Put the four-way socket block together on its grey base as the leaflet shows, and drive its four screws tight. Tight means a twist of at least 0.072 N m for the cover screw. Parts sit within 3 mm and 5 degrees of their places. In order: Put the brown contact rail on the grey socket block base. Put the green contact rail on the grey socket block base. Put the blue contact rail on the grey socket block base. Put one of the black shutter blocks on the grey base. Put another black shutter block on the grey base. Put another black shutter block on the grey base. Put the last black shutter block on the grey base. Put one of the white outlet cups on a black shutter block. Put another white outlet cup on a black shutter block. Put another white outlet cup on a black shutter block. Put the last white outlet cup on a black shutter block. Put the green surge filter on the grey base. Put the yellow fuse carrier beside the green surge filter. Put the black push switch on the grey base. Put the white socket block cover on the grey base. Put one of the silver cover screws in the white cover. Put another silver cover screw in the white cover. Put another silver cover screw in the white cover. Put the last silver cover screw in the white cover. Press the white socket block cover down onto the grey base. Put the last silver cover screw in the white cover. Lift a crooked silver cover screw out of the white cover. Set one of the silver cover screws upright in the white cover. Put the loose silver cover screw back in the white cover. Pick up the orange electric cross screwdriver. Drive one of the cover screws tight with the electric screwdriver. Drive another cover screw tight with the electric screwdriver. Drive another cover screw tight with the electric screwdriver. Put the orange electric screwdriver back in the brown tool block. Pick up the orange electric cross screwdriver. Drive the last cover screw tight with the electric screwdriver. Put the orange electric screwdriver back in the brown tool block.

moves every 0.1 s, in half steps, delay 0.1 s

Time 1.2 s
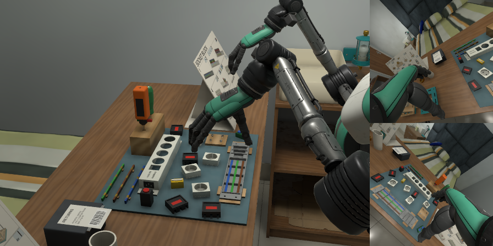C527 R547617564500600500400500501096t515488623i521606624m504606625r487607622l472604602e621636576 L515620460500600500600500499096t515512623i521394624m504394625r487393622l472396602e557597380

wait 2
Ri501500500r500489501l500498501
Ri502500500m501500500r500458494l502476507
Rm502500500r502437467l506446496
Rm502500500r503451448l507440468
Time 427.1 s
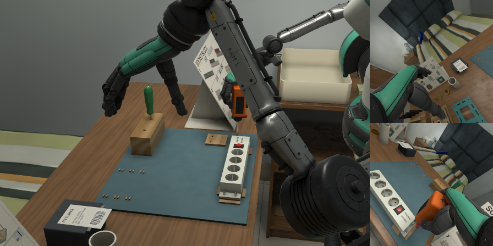C527 R538651578492599494401491486035t520515624i526566626m506565625r490543556l478542551e643574589 L480580421500600500598500479096t515512623i521394624m504394625r487393622l472396602e541590368

hold
R500496500497500500500t499538490
hold
Rt498538490
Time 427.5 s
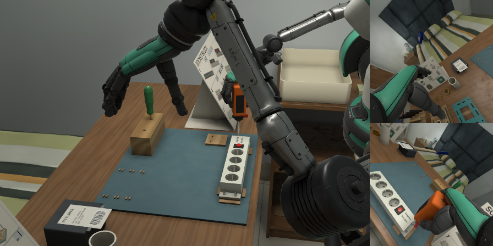C527 R538650578492599493401491486035t523514624i526566626m507564625r490543556l478542551e643574589 L480579421500600500598500479096t515512623i521394624m504394625r487393622l472396602e541590368

hold
R502488499
R502472499
R500450497
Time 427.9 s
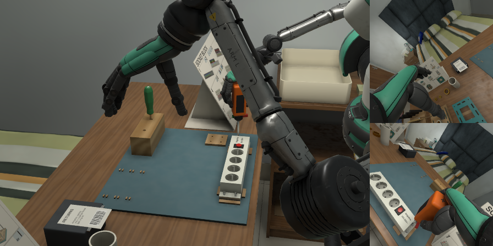C527 R538650578492599493401491486035t521514625i526566626m507564625r490543556l478542551e643574589 L480580421500600500598500479096t515512623i521394624m504394625r487393622l472396602e541590368

R498432494t498538490i495479492
R494428474500504500500
R487438441499510498500
R482456406499514498500e476468496
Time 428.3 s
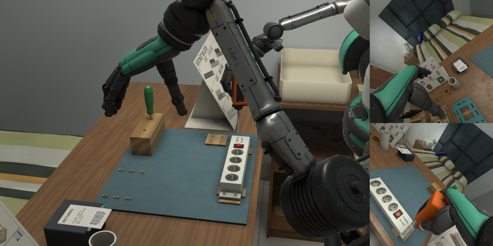C527 R537638576492599493401491487036t519514625i526565626m507564625r490543556l478542551e646571588 L480579421500600500598500479096t515512623i521394624m504394625r487393622l472396602e541590368

R475470385497516500500e459476503
R474482384497516500500
R476490393496516501500
R476490405495518504500e431506513
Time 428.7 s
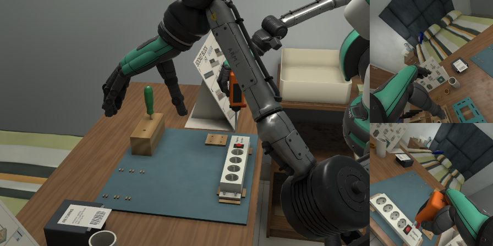C527 R533632555493599493400492496036t519514625i525565626m507565625r490543556l478542551e638567589 L480580420500600500598500479096t515512623i521394624m504394625r487393622l472396602e541590368

R477490403495520504500e412442482
R474492387496518501500t499538490m498481491e389410460
R471498371496518501500e369410439
R468504368496518501500e363432432
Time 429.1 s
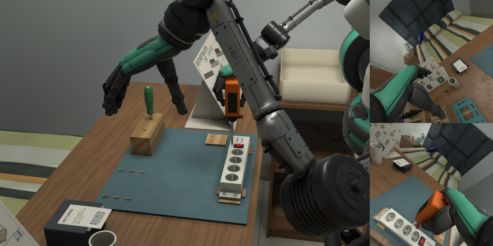C527 R528631535491599492401492509036t518514625i525565626m506565625r490543556l478542551e621560587 L480579421500600500598500478096t515512623i521394624m504394625r487393622l472396602e541590368

R472518381494516502500e365472437
R476532398494514502500e372516455
R485546435497510503500e399548482
R493554469t499538490m501482491e432556496
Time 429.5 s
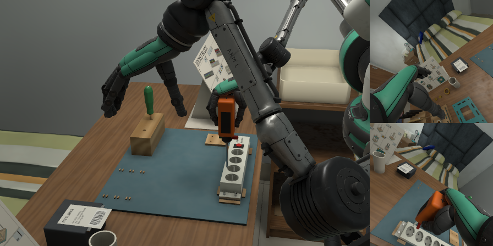C527 R521635511489599491402491520036t517514625i525565626m504565625r490543556l478542551e594552575 L480580420500600500598500479096t515512623i521394624m504394625r487393622l472396602e541590368

R498552494498502501500
R500544500
R503528500
hold
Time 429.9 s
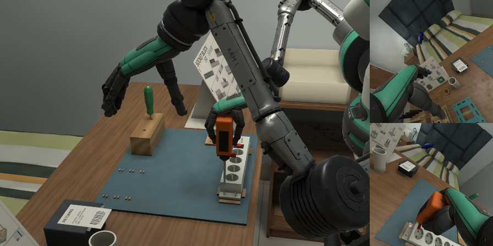C527 R520646507489599491403491523036t515514624i525565625m505565625r490543556l478542551e583561575 L480580421500600500598500479096t515512623i521394624m504394625r487393622l472396602e541590368

hold
hold
R500502500496502501500
R500506497491506502500
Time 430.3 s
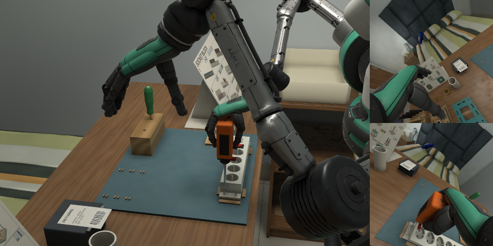C527 R521647507488599490403491523036t515514624i525565625m505565625r490543556l478542551e582562575 L480580420500600500598500478096t515512623i521394624m504394625r487393622l472396602e541590368

R500506497
hold
hold
hold
R502500499
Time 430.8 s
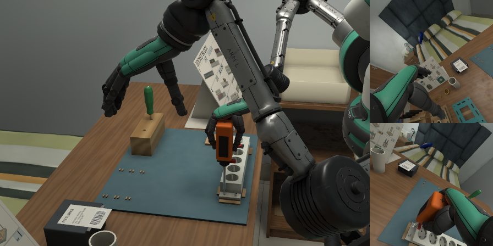C527 R520649506487598487404491526036t515514624i525565625m505566625r490543556l478542551e582563575 L480580420500600500598500479096t515512623i521394624m504394625r487393622l472396602e541590368

R502504499
R502506499t503538490m500480491
R500506500
R500504500
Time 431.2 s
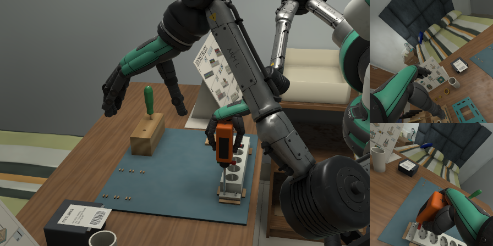C527 R520650506487598487404491526036t515514624i525565625m506565625r490543556l478542551e581564575 L480580421500600500598500479096t515512623i521394624m504394625r487393622l472396602e541590368

hold
hold
R502508499
R502514499
R501516502
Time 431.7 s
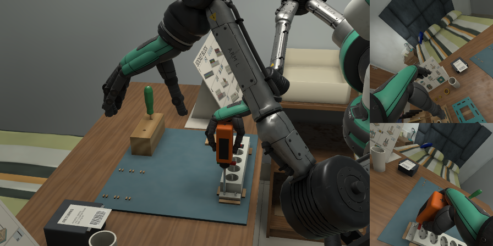C527 R520650506487598487404491526036t515514624i525565625m506565625r490543556l478542551e581564575 L480579421500600500598500478096t515512623i521394624m504394625r487393622l472396602e541590368

Ri495479492
hold
hold
R500516500
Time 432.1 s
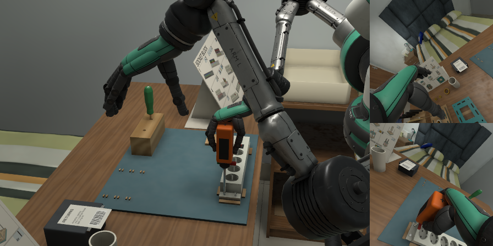C527 R520651506487598487404490525036t515515624i523565625m506565625r490543556l478542551e581564575 L480579420500600500598500479096t515512623i521394624m504394625r487393622l472396602e541590368

hold
hold
R501516502
hold
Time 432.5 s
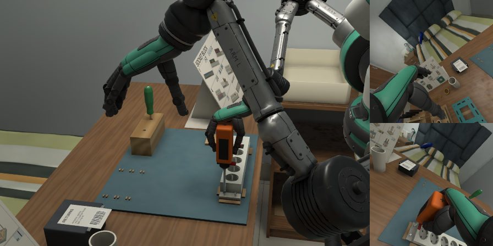C527 R520651506487598487404491525036t515515624i523565625m506565625r490543556l478542551e580564575 L480579420500600500598500479096t515512623i521394624m504394625r487393622l472396602e541590368

hold
hold
R501516502
hold
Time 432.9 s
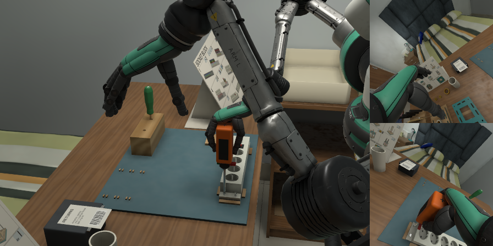C527 R520651506487598487404491525036t515515624i523565625m506565625r490543556l478542551e580564575 L480579420500600500598500479096t515512623i521394624m504394625r487393622l472396602e541590368

hold
hold
hold
hold
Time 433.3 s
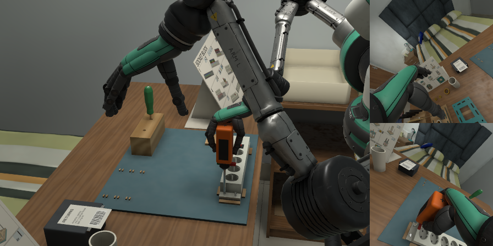C527 R520651506487598487404491525036t515515624i523565625m506565625r490543556l478542551e580564575 L480579420500600500598500479096t515512623i521394624m504394625r487393622l472396602e541590368

hold
R501516502
hold
hold
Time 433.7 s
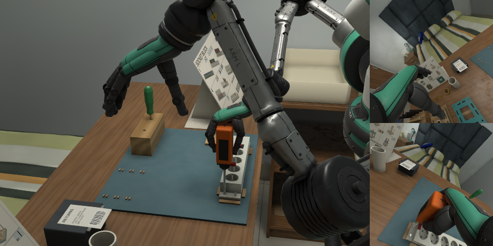C527 R520651506487598487404491525036t515515624i523565625m506565625r490543556l478542551e580565575 L480579420500600500598500479096t515512623i521394624m504394625r487393622l472396602e541590368

hold
hold
hold
hold
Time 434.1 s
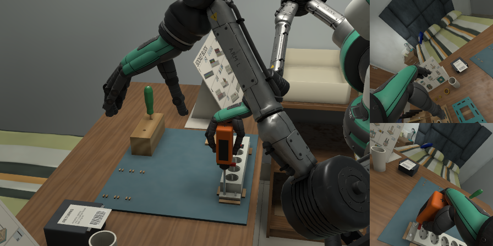C527 R520651506487598487404491525036t515515624i523565625m506565625r490543556l478542551e580565575 L480579420500600500598500479096t515512623i521394624m504394625r487393622l472396602e541590368

R501510502
hold
hold
hold
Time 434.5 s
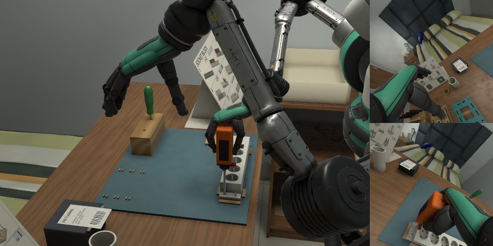C527 R520652506487598487404491525036t513515624i523565625m506566625r490543556l478542551e580565575 L480580420500600500598500479096t515512623i521394624m504394625r487393622l472396602e541590368

Rt510537490
Rt516536491m498476489
hold
Rt519536490m498475488
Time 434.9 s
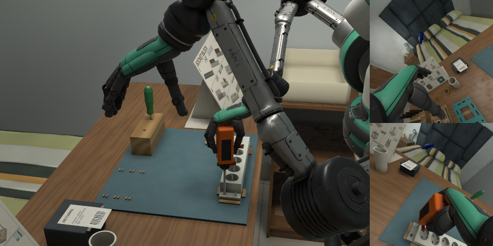C527 R520652505487598486403491524035t505516623i523564625m507568626r490543556l478542551e580565575 L480579420500600500598500479096t515512623i521394624m504394625r487393622l472396602e541590368

Rt520537490
hold
Rt520537490m495475488
hold
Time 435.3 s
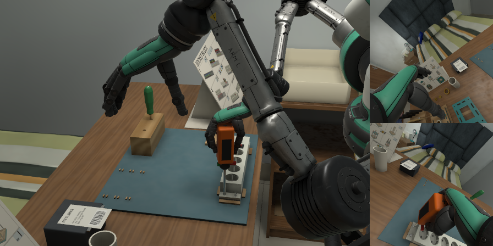C527 R520652506487598487403490523035t507516624i523564625m510568626r490543556l478542551e581565575 L480579420500600500598500478096t515512623i521394624m504394625r487393622l472396602e541590368

R501510502
Rt521538489i498480491m499476488
hold
R501506502
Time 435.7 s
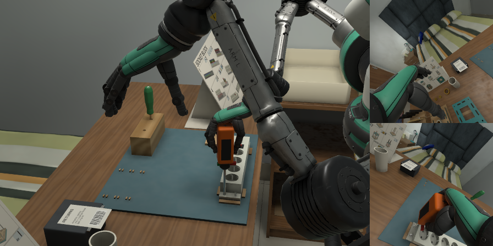C527 R520652506487598486403490523035t507515624i524564625m504568626r490543556l478542551e581565575 L480579420500600500598500478096t515512623i521394624m504394625r487393622l472396602e541590368

R501500502
hold
hold
hold
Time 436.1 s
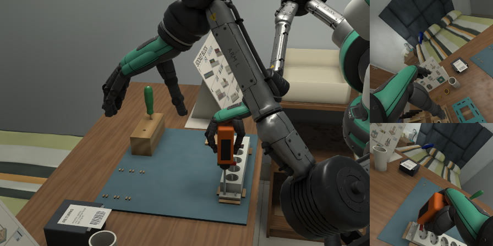C527 R520652506487598488403490524036t510515624i525564625m503568626r490543556l478542551e581565575 L480580421500600500598500479096t515512623i521394624m504394625r487393622l472396602e541590368

hold
R500500500497496500500
R499500498497486500500
R499498498497482500500t518539488i495479491m502477489
R499498498500480500500
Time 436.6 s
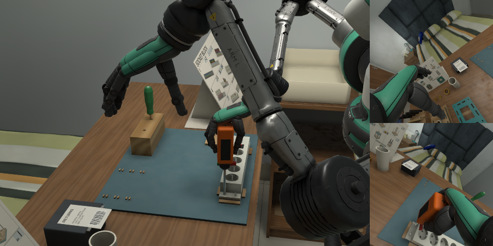C527 R520652506488598487402491519036t512515624i525564625m503567626r490543556l478542551e582565576 L480579421500600500598500478096t515512623i521394624m504394625r487393622l472396602e541590368

R499498496498480501500
R499498496497480500500
R499498496497480500500
R497498497497480500500t510538489
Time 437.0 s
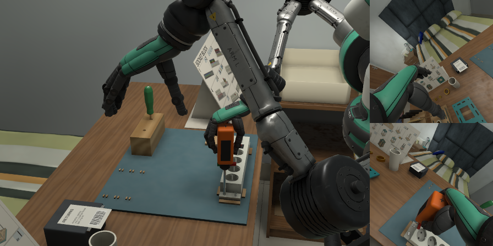C527 R520652506490598485401491504036t519514624i523565625m507565625r490543556l478542551e585565578 L480579421500600500598500478096t515512623i521394624m504394625r487393622l472396602e541590368

R500496497497486500500
Rt505538489
R502492496
R502490496497498500500t503538489m498481491
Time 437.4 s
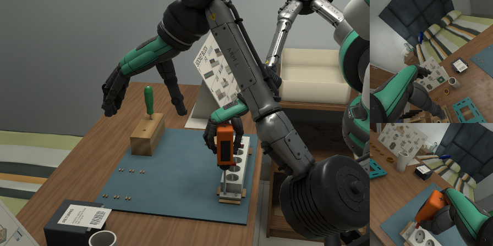C527 R520652506491598485401490494035t522514624i522565625m507564625r490543556l478542551e587565580 L480580421500600500598500479096t515512623i521394624m504394625r487393622l472396602e541590368

R500490497
Rt502538489m500482491
Rt502538489m501483491
hold
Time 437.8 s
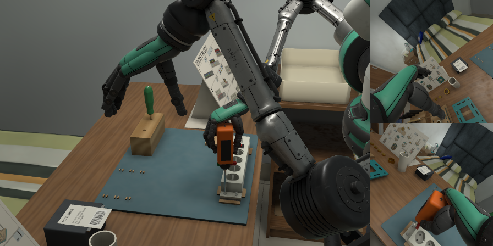C527 R520651505492598484401490492035t521514624i522565625m504564625r490543556l478542551e587564580 L480580421500600500598500479096t515512623i521394624m504394625r487393622l472396602e541590368

R502494499t500538489
hold
R501490502t497538489m502484492
R501474502
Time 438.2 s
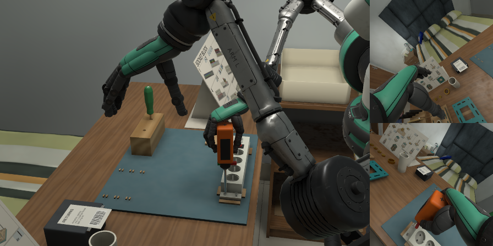C527 R520650505492598483401490493035t522514624i522565625m503563625r490543556l478542551e588564580 L480580420500600500598500479096t515512623i521394624m504394625r487393622l472396602e541590368

R502458509
R504450520t497538489m500482491
R507458546502502499500
R510474575
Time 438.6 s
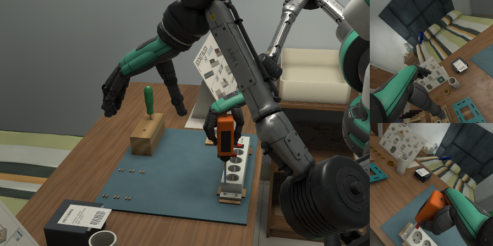C527 R520644507491598483401490493035t520514624i522565625m506564625r490543556l478542551e593561581 L480580420500600500598500478096t515512623i521394624m504394625r487393622l472396602e541590368

R514488595500504500500t497538490i499479492
R516494604500504500500
R516494604500504500500
R513492604
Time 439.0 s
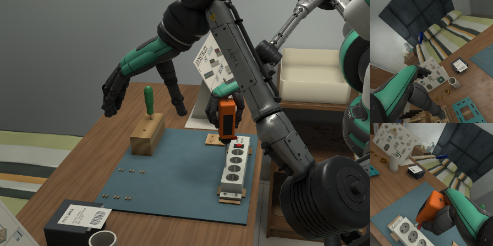C527 R523640524491598484401490495036t516514624i525565625m507565625r490543556l478542551e610565588 L480580421500600500598500478096t515512623i521394624m504394625r487393622l472396602e541590368

R513494591502502499500
R510494572502502499500t503538489m498479490
R507496559502504499500e548618517
R506496552e535670505
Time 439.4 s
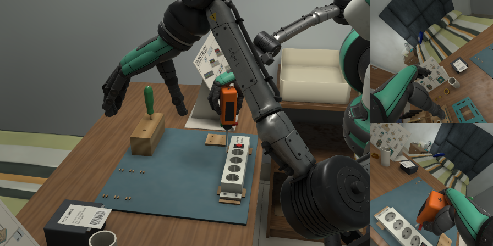C527 R525639543490598484401490497036t514514624i525564625m507566625r490543556l478542551e627580594 L480580421500600500598500478096t515512623i521394624m504394625r487393622l472396602e541590368

R508496563
R513496582502502499500
R516496604502504499500
R517494608502504499500
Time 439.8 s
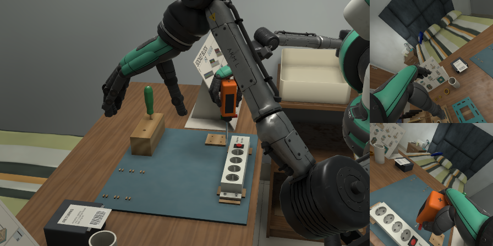C527 R527638555490598484401489498036t515514624i525564625m508566625r490543556l478542551e634612592 L480580421500600500598500479096t515512623i521394624m504394625r487393622l472396602e541590368

R503492604502504499500t504538489
R481492596502506499500
R463492572
R458494537
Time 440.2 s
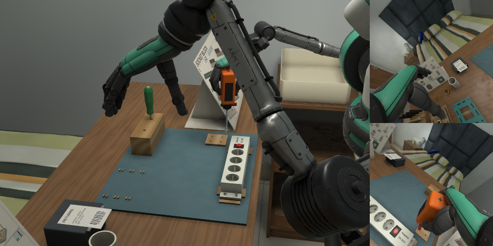C527 R527637575489598484401489501036t516514624i526564625m508566625r490543556l478542551e636619590 L480579421500600500598500478096t515512623i521394624m504394625r487393622l472396602e541590368

R459496513
R461496503501502502500
R464494504501504502500e473452512
R461494506e460504502
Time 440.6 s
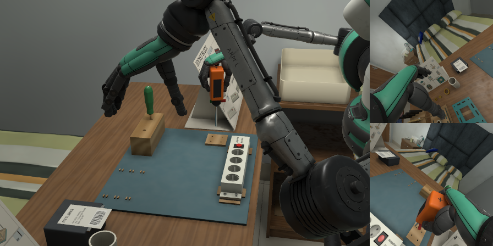C527 R519637581490598485401490502036t516514624i526565625m508565625r490543556l478542551e631606594 L480580421500600500598500479096t515512623i521394624m504394625r487393622l472396602e541590368

R438494507501504502500e427570487
R417494503e400588476
R403494499500504500500t504538489
R396492500
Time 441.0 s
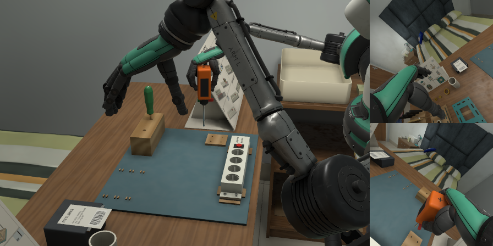C527 R508637583489598485401489504036t516514624i526565625m508565625r490543556l478542551e618615592 L480579421500600500598500478096t515512623i521394624m504394625r487393622l472396602e542590368

R395490501501504502500
R396492503503504503500
R397492504503506503500
R397492504
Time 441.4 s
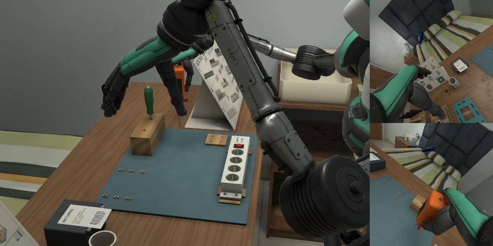C527 R487636583489598485401490506036t517514624i526565625m508565625r490543556l478542551e594621585 L480580421500600500598500479096t515512623i521394624m504394625r487393622l472396602e541590368

R400492505
R404494504500504503500
R424498503
R447504502503504503500
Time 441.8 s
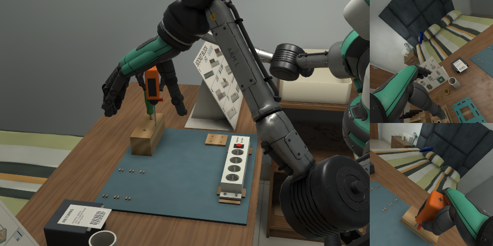C527 R466636584489598486401490508036t517514624i526565625m508565625r490543556l478542551e574615574 L480580421500600500598500479096t515512623i521394624m504394625r487393622l472396602e541590368

R474504503503504503500
hold
R501498504
hold
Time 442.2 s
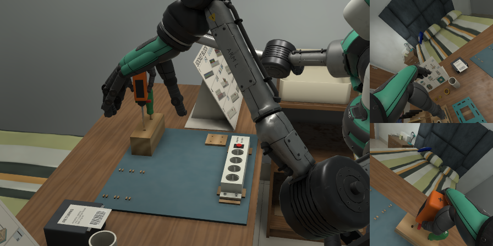C527 R459636585487598487401489510036t517514624i526565625m508565625r490543556l478542551e568611569 L480580420500600500598500479096t515512623i521394624m504394625r487393622l472396602e541590368

hold
R501500502494500499500
R501502502489498499500
R501508502
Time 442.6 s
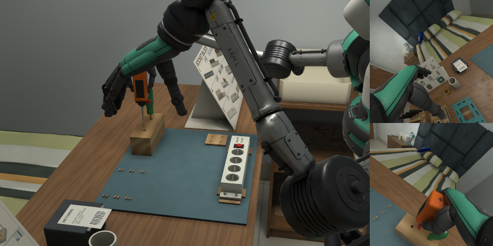C527 R459637585487598486401488510036t517514624i526565625m508565625r490543556l478542551e568611569 L480580421500600500598500479096t515512623i521394624m504394625r487393622l472396602e541590368

R500514500496498498500
R502510499
R502502499
hold
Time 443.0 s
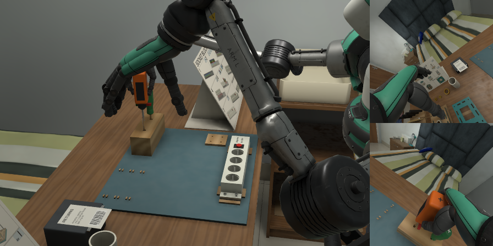C527 R459640585488598481401490509036t517514624i526565625m508565625r490543556l478542551e567611568 L480580421500600500598500479096t515512623i521394624m504394625r487393622l472396602e541590368

hold
R503514500
R501532502
R500548500
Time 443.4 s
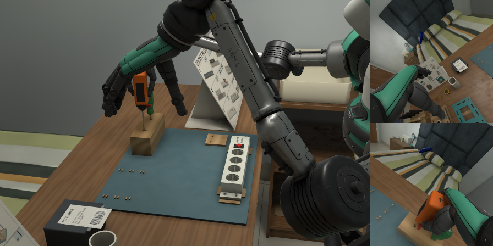C527 R459642585488598481401490509036t517514624i526565625m508565625r490543556l478542551e567611568 L480580421500600500598500479096t515512623i521394624m504394625r487393622l472396602e541590368

R500550500
R502550499
R502542499t502529494i496485495m498484493
R502524499t501510499i499495499m499494498
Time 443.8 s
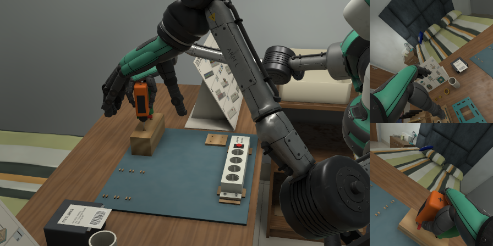C527 R459652585488598481401490509036t517514624i525565625m508565625r490543556l478542551e568615567 L480580421500600500598500479096t515512623i521394624m504394625r487393622l472396602e541590368

Rt500499500i501500500m501500500
Rt500499500i501501500m501501500
Rt500499500i500501500m500502500
Rt500498500i500502500m500502500
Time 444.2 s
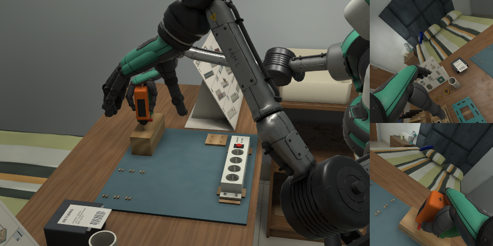C527 R459654585488598481401490509041t517512625i526567626m508568626r490543556l478542551e568616566 L480580420500600500598500478096t515512623i521394624m504394625r487393622l472396602e541590368

Rt499496499i500507499m500507499r500499501l500499501
Rt498493499i499516499m500513499r500500503l501497503
Rt498491500i498518500m499515500r500498506l500499504
Rt499496500i498511500r500499503l501499503
R500500500t499501500i499503500r500497504l501500505
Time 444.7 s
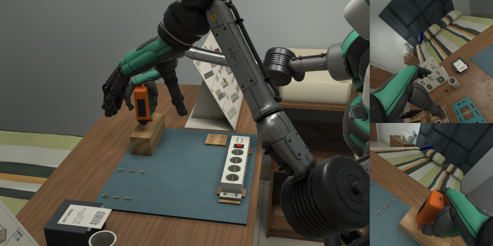C527 R459654585488598481401490509062t516505624i525582625m507581625r490542559l478539553e568616566 L480580420500600500598500479096t515512623i521394624m504394625r487393622l472396602e541590368

Rt500505500r500498504
Rl500500503
Rl500500502
Rr500501501
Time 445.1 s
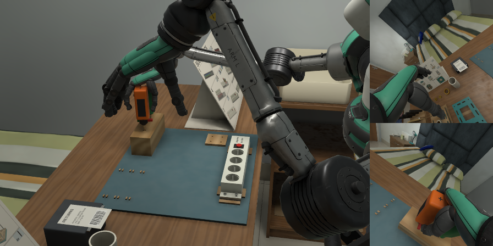C527 R459654585488598481401490509063t515507624i524586625m507585625r490539565l478539559e567616566 L480580420500600500598500479096t515512623i521394624m504394625r487393622l472396602e541590368

Rr500501501
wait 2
R502494499
R500490497503500500500
R502488496510498497500
R502490493516498494500
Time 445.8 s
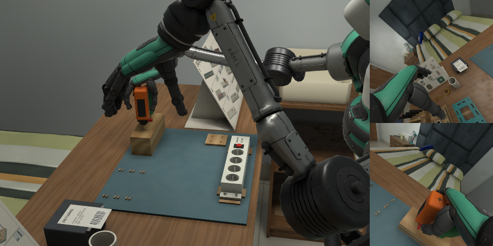C527 R459653585488598482401490509063t515507624i524586625m507585625r490540566l478539560e568616567 L480580421500600500598500479096t515512623i521394624m504394625r487393622l472396602e541590368

R501492492519498492500
R502498490519498492500
R501502492513498494500
R502508496507498496500
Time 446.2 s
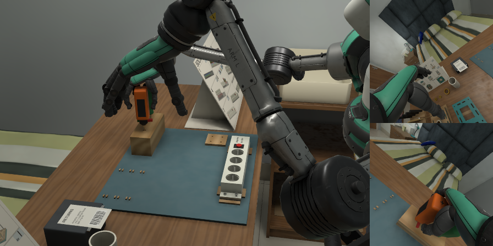C527 R459652584493600494400494507063t515508624i524586625m507585625r490540566l478539560e567616566 L480580420500600500598500479096t515512623i521394624m504394625r487393622l472396602e541590368

R500508500
R500506500
hold
hold
